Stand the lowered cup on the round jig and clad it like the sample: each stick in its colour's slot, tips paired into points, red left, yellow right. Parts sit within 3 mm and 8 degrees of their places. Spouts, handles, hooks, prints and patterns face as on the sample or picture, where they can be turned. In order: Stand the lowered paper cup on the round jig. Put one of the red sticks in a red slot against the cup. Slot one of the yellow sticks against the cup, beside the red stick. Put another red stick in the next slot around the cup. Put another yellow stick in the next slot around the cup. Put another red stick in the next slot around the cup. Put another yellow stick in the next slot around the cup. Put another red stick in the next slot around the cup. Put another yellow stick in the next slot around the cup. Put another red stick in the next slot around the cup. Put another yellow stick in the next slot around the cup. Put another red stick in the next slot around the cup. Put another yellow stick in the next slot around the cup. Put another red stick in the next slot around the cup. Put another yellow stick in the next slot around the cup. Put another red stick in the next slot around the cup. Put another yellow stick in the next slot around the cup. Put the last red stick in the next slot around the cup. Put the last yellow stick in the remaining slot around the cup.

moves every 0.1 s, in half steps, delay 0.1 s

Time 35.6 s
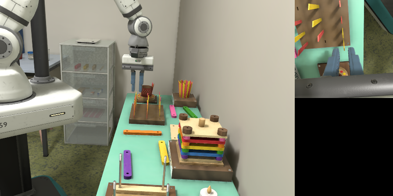C519 R490573483500600500400500503016e436441462

hold
hold
R500500500500500500485
hold
hold
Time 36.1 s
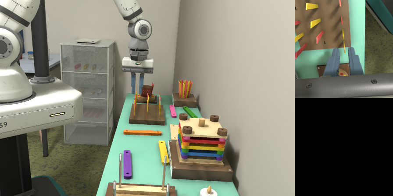C519 R490574483500600500400500503016e437442462

hold
hold
hold
R500496500
R500476500
R501450502
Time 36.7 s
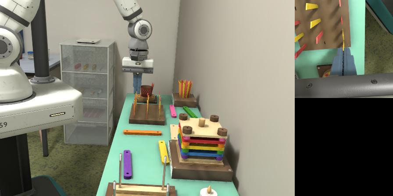C519 R490574483500600500400500503000e437442462

R510426520500492500500
R523418546498480501500
R539432579495464504500
R549456601495452506500
R557474615496444508500
